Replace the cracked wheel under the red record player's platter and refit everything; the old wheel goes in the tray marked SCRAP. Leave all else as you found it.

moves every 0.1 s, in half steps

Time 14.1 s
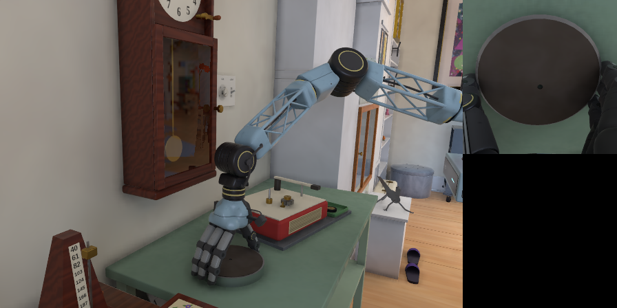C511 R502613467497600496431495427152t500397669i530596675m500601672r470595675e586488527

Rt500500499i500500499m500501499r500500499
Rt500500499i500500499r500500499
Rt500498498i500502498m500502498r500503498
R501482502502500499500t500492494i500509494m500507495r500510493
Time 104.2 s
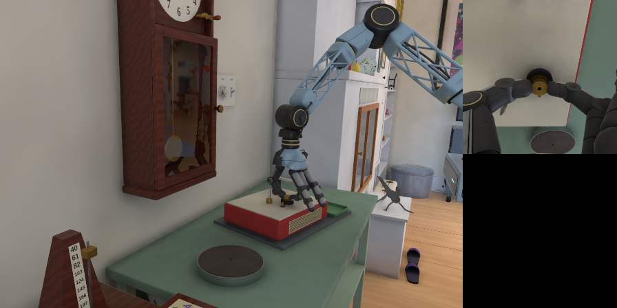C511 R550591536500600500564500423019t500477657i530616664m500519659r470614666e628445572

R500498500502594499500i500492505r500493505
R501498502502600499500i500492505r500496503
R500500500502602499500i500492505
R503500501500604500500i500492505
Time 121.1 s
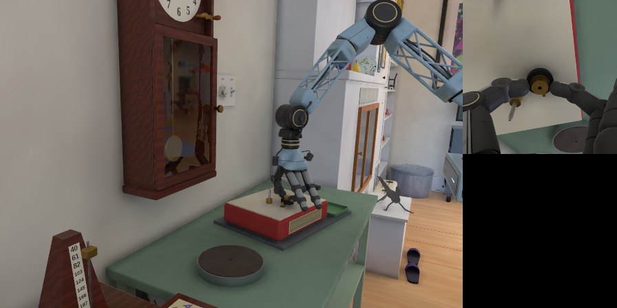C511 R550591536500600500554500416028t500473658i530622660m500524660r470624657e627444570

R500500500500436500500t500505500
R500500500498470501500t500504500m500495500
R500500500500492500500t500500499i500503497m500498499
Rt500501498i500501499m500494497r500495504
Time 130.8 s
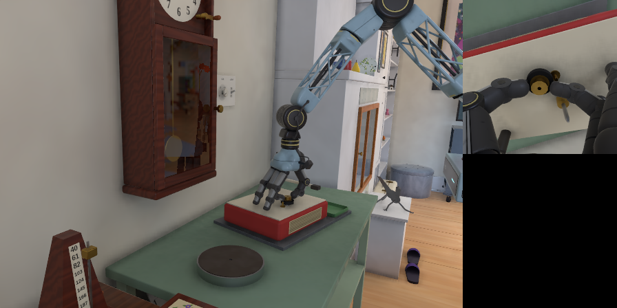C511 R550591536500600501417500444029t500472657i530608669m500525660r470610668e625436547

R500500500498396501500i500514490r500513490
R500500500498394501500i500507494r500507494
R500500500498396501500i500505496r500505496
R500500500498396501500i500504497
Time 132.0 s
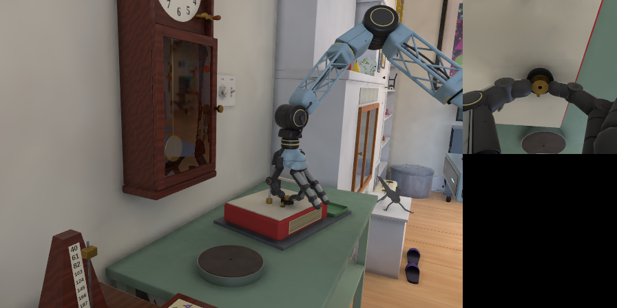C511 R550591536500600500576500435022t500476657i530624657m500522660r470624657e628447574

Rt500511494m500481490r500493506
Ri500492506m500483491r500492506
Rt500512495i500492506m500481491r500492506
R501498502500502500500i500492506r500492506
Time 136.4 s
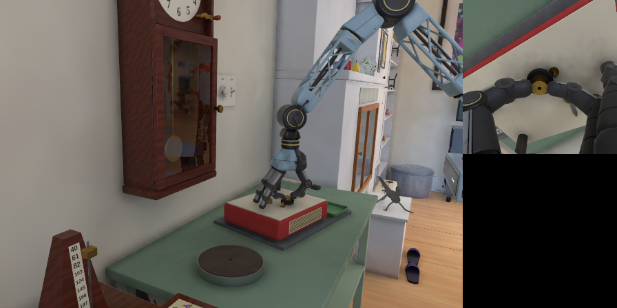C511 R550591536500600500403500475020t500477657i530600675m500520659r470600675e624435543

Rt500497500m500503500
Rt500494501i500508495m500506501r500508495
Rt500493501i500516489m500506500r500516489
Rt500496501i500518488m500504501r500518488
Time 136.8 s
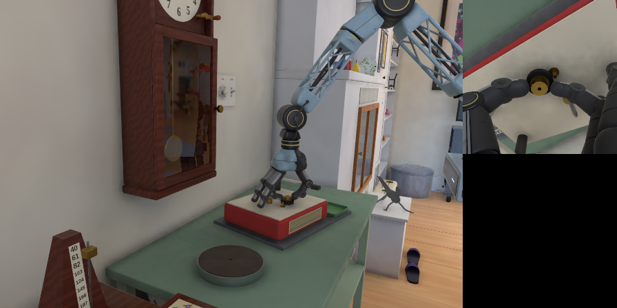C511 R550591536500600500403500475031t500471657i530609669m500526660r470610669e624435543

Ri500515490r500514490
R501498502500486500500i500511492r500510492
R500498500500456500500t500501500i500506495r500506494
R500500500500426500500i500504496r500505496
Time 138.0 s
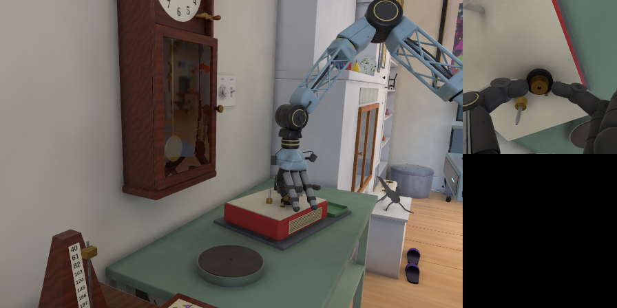C511 R550591536500600500536500407032t500471658i530624658m500527660r470624657e627442567

R498500501500406500500t500504500m500495500
R499500498498418501500t500508500i500502498m500492500
R500500500498446501500t500511500m500489500
Rt500501499i500502498m500497498
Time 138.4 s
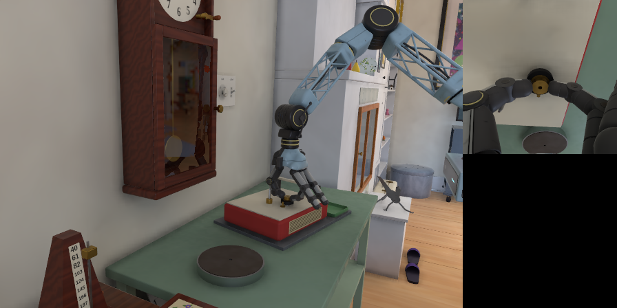C511 R550591536500600500576500436020t500478658i530622659m500521661r470624657e628447574

Rt500502497i500499500m500491494r500497503
R500500500t500507495i500496503m500484490r500493506
Rt500510494i500493505m500482489r500492506
Rt500511495i500494504m500480490r500492506
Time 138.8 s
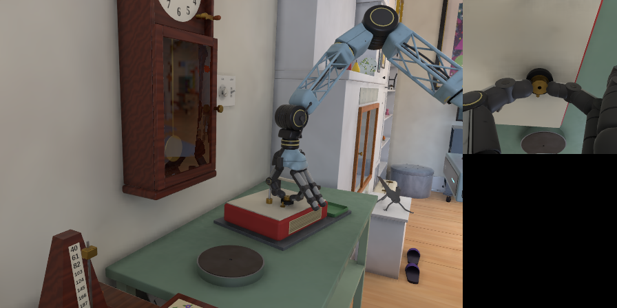C511 R550591536500600500576500435018t500478656i530612668m500519659r470617663e628447574

Rt500511495i500496503r500492506
R498498501500510500500r500492505
R500498500500520500500i500501499r500492505
R500498500500532500500r500492505
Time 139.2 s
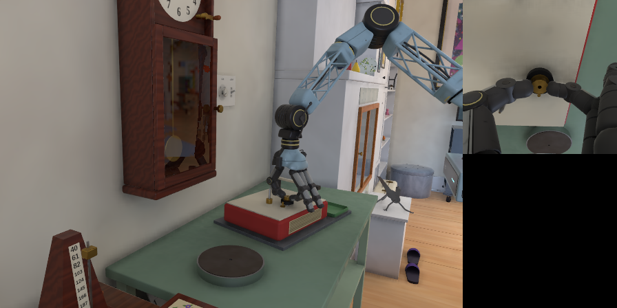C511 R550591536500600500570500429018t500478657i530607671m500519659r470608669e628446573

R501500502500538500500r500492505
R501500502500542500500r500492505
R501500502500542500500
R504500503500542500500
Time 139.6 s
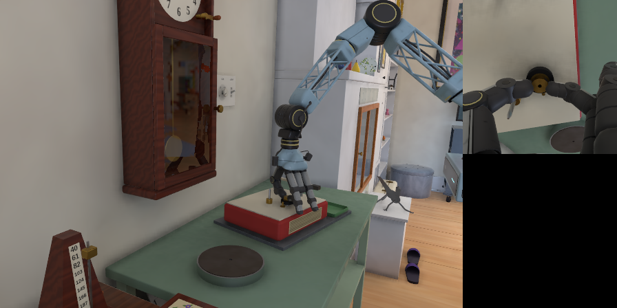C511 R549591535499600500547500412017t500478657i530603673m500518659r470600675e627444569

R504500503499542498500
R505500502499542498500
R505500502502542499500
R505500502502542499500
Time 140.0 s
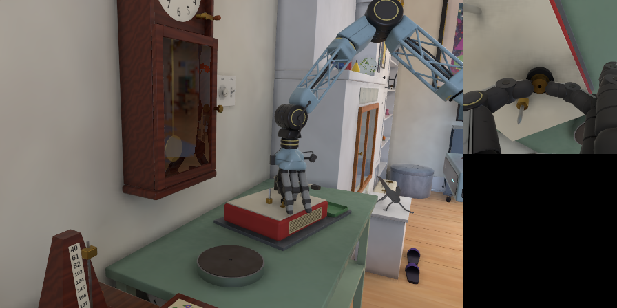C511 R549591536500600500519500402016t500479656i530603673m500518659r470599675e626442565

R503500501500542500500
R503502501500542500500
R503502501500542500500
R503502501500534500500
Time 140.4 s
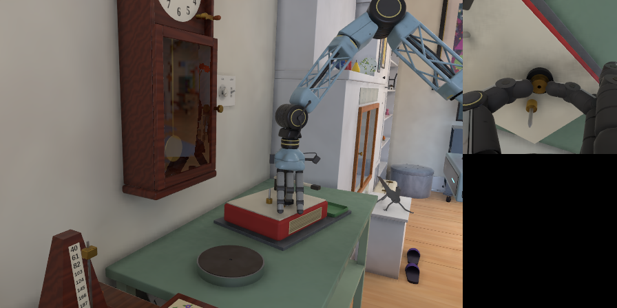C511 R550591536500600500491500400017t500478657i530603673m500519659r470599675e626440560

R500500500500488500500
hold
hold
hold
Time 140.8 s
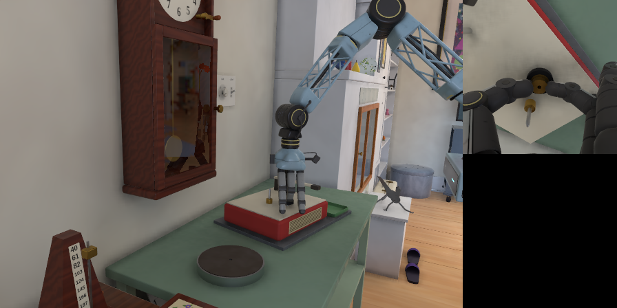C511 R550591536500600501499501400017t500478657i530603673m500518659r470599675e626440561

hold
R500500500500512500500
R500500500500524500500
R500502500500534500500
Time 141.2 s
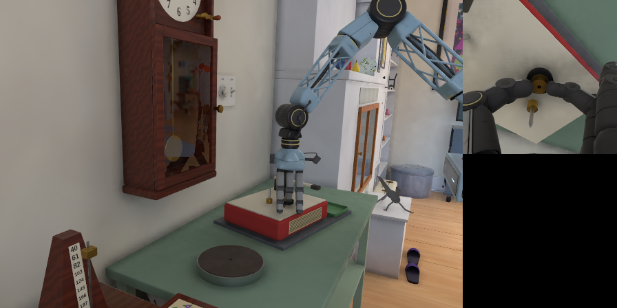C511 R550591536500600501489501401017t500478657i530603673m500519659r470599675e626439560

R500502500500538500500e498500496
R500502500500536500500e499504507
R503502501499532498500t500509496i500504498m500486493r500499500
R503502501500520500500t500503498i500501499m500495498
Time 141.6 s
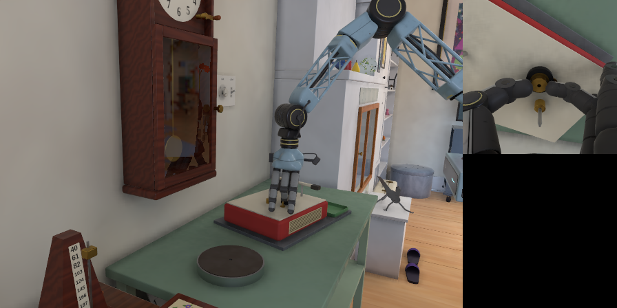C511 R549591536500600501466501406018t500478657i530604673m500518659r470598675e626439560

R504502498500508500500t500499500i500499500m500500501r500501500
Ri500499501m500501500r500501500
Rt500499500i500496502
Rt500499500m500501500
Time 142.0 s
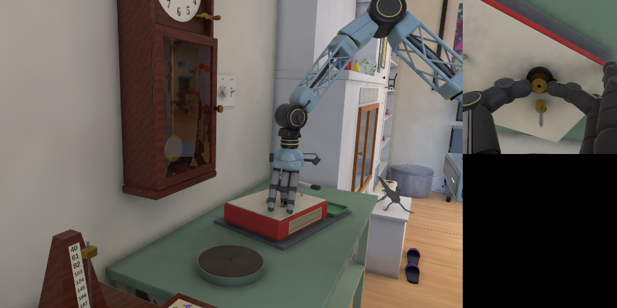C511 R549591536500600501465501406021t500476657i530601674m500520659r470599675e626439559

R502502499t500497500i500501500m500504500r500503498
Rt500493501i500509495m500507500r500510494
Rt500497501i500516489m500503500r500514491
R500490500t500496501i500512492m500503500r500514491
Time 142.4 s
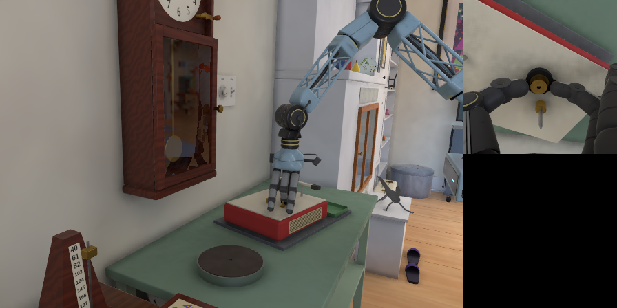C511 R550591536500600501465501406030t500472658i530610669m500525660r470609669e626439559

R500476500t500496500i500506495m500504500r500513490
R500458500498500501500t500496500i500512490m500506500r500511492
R500444500i500510492r500508493e532484524
R499442503i500511491r500505495e532486528
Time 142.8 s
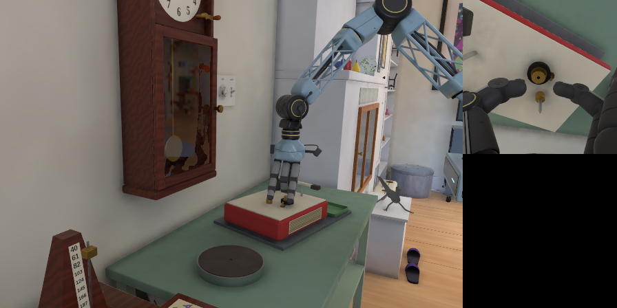C511 R550582535499600500465500406039t500468657i530618663m500530660r470622659e630436561

R499450503i500509493r500503497
R500470500i500505496
R499488498499500498500i500503497
hold
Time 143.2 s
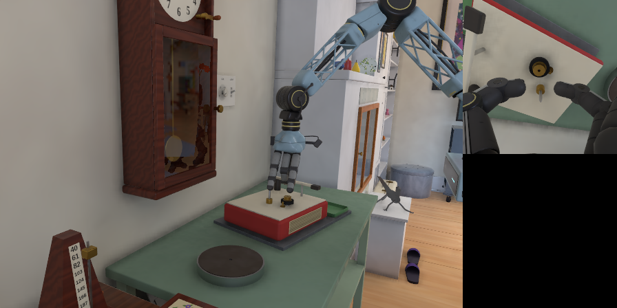C511 R549576536500600500465500406040t500467657i530624658m500531660r470624657e634434562

hold
R502500499
Rt500494505m500506505
Rt500471513i500498501m500529513r500498502
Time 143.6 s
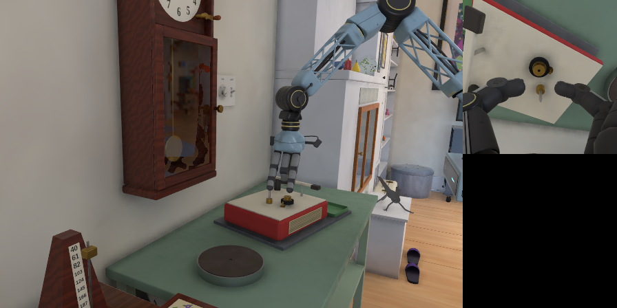C511 R550576536500600500465500406046t500465660i530624657m500534663r470624657e634434562

Rt500441510i500496502m500562510r500496502
Rt500426497m500573499r500495503
Rt500438486i500497501m500555489
Rt500463485m500527489
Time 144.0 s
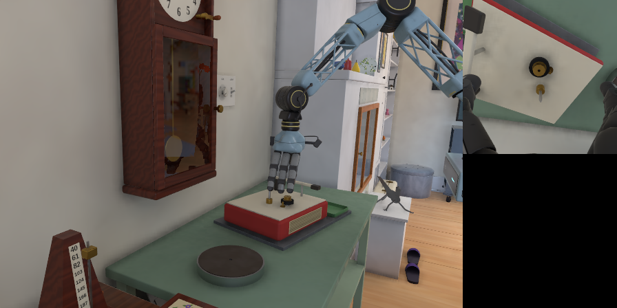C511 R550576536500600500465500406152t500392663i530619660m500609666r470619660e634434562

Rm500513492r500499500
Rt500492495
Rt500498499i500499500m500499500r500499500
R494498492t500503504i500495503m500495503r500495503
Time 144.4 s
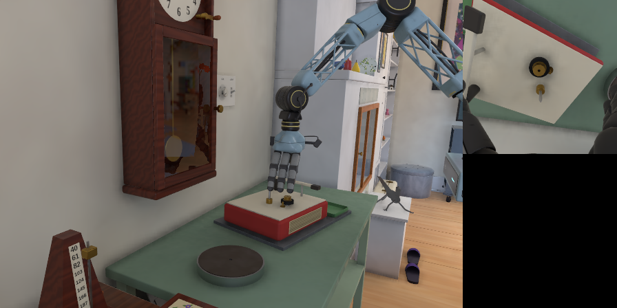C511 R549576536500600500465500406152t500381656i530617661m500615662r470618661e634434562

R484496477i500494503m500494503r500494503
R465492448498502505500t500506505i500494503m500495503r500494503
R448490421493504513500t500506504i500495503r500495503
R438490404487508527500t500506504i500499501m500499501r500499501
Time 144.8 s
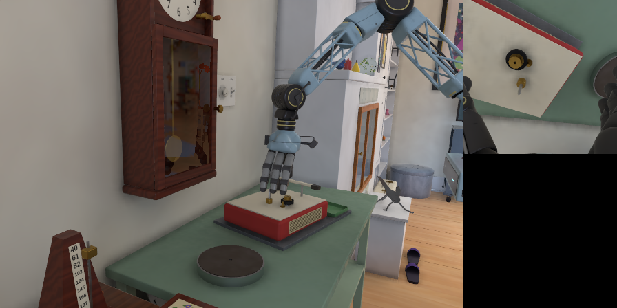C511 R541575523494600497463495407152t500387662i530610664m500610665r470611664e630435559

R436496400480514539500t500499500
R439498401474518547500t500499499i500499500r500499500
R440500405471520548500t500505503i500495503m500496503r500495503
R444500412474518538500t500502501i500498501m500499501r500498501
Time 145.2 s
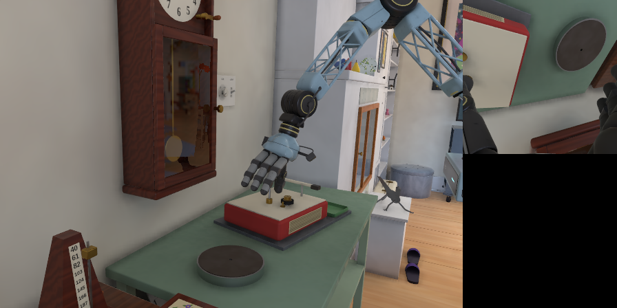C511 R528575503464591483457467416152t500389663i530608666m500609666r470608666e629433551

R448502419480516523500
R450506429493514504500i500501500
R452510437501514484500t500499500
R456512439507512474500
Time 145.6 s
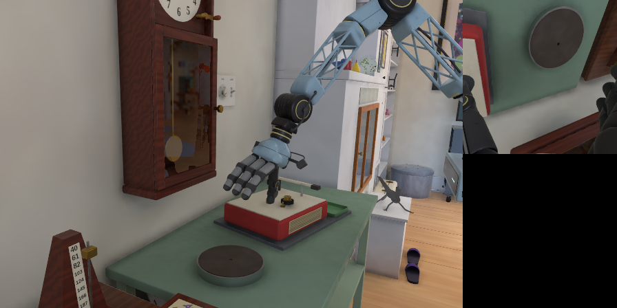C511 R517576489464592483448465422152t500389663i530609666m500609666r470609666e622436539

R458516445510510470500
R462520447511510472500
R464524451511510474500
R468530455511510474500
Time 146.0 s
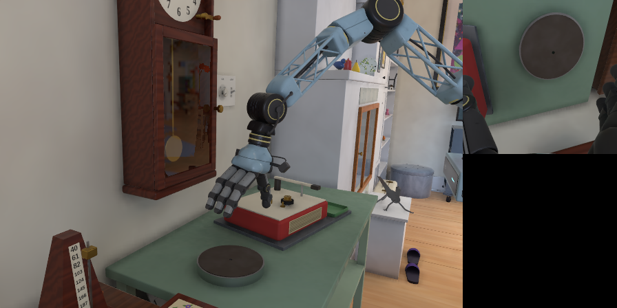C511 R510580478482598492437482424152t500389663i530609666m500609666r470609666e609447530

R469534457510510475500
R470542459511510477500
R471550461511506481500
R476554465507502487500
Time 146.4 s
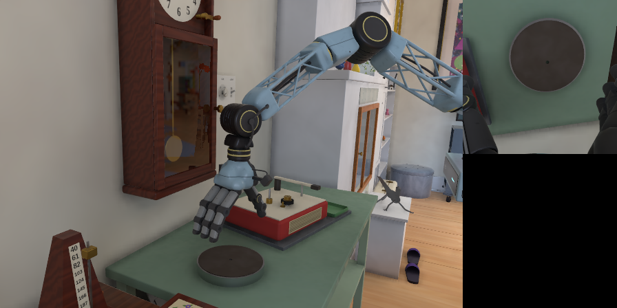C511 R504589469498600499431498427152t500389664i530609666m500609666r470609666e597464518

R481552476504500494500
R488538486
R495526489
R497514495
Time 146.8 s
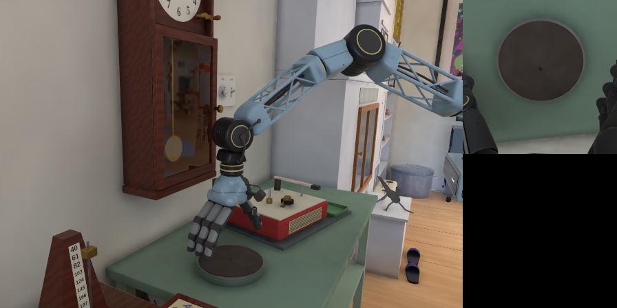C511 R502597466500600500431500427152t500389664i530609666m500609666r470609666e592473514

hold
R500500500
hold
hold
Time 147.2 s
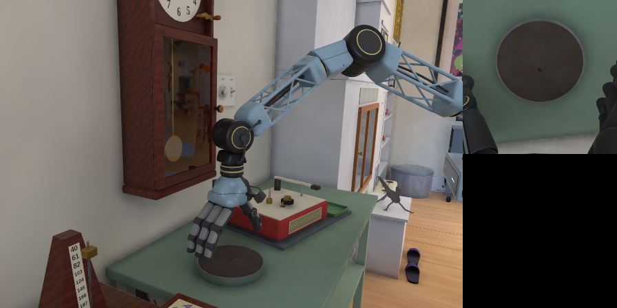C511 R502597466500600500431500427152t500389664i530609666m500609666r470609666e592473514

R500512500498500501500
R502530499497500504500
R504552500496500505500
R504564500
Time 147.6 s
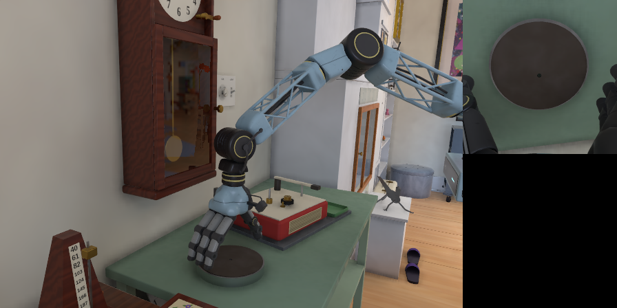C511 R502605466498600498431497427152t500389664i530609666m500609666r470609666e591475514

R501560502496500502500
R500546500
R500524500
hold
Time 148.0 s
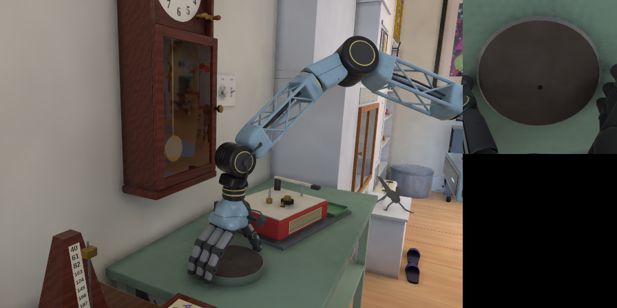C511 R502613466497600497431496427152t500389664i530609666m500609666r470609666e588481515

R500502500
R501500502t500501501i500499501m500498501r500501500
Rt500505504i500495504m500495504r500497503
Rt500506504i500494504m500494504r500496503
Rt500507505i500494504m500495504r500494504
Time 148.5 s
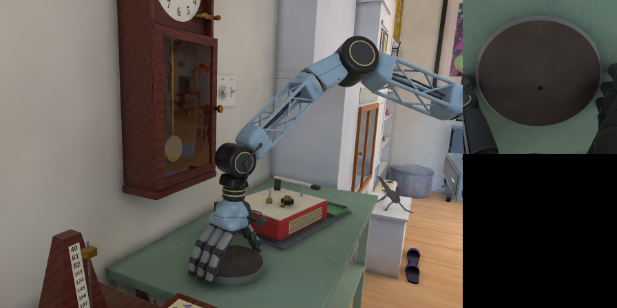C511 R502613466497600497431496427152t500392666i530606669m500605669r470607667e588481515

Rt500506504i500494504m500494504r500495504
Rr500496503
Rt500499500i500496503m500498501r500496503
Rt500499500i500496503m500499500r500495504
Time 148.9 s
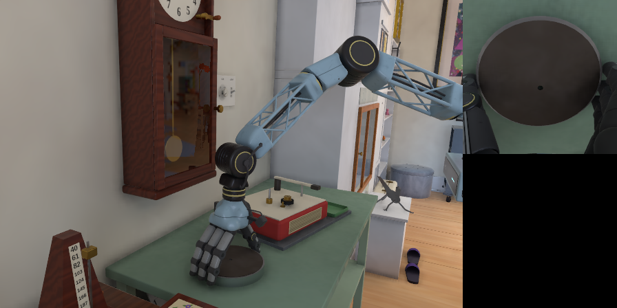C511 R502613466497600497431496427152t500395669i530600672m500602671r470602671e588481515

Ri500495503r500495503
Rt500501500i500494503r500494503
Ri500494503m500501500r500493504
Ri500499500r500495503
Rt500510505i500497501m500498501r500498500
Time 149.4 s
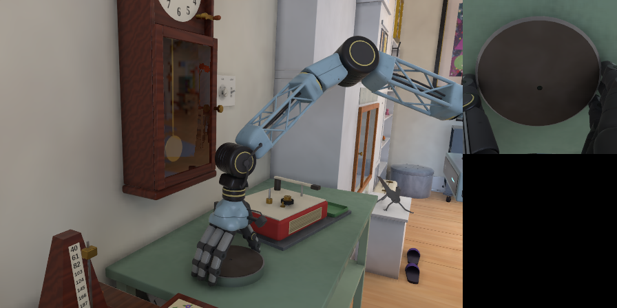C511 R502613466497600497431496427152t500394668i530595675m500603671r470596675e588481515

Rt500520510i500492503m500492504r500494502
Rt500529513i500486505m500487506r500489504
Rt500528512i500485506m500487506r500486506
Ri500484506
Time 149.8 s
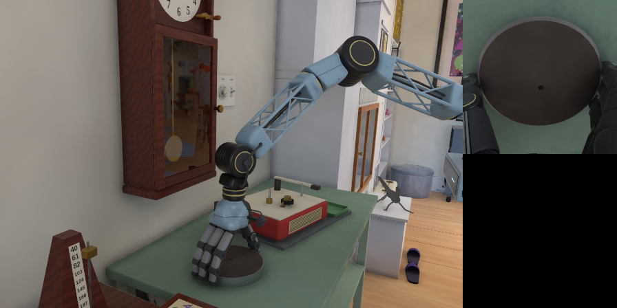C511 R502613466498600497431496427152t500399671i530595675m500601671r470596675e588481514

Rt500526510m500486505
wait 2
R500500500
R500498500
R500492500
R500486500
R500476500t500524509i500483506m500486506r500485505
